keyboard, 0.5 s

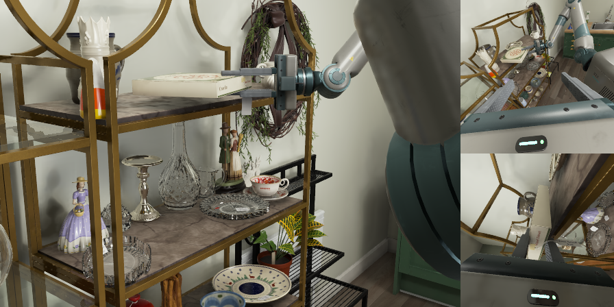R -9 122 1227, -100 1 -9, 1 100 0, 34. L 103 -85 669, 1 48 88, 100 5 -4, 128. Camera 541, 0 23 97, 100 -1 0

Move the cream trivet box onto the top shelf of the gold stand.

R> a1 s1 x9 L> a1
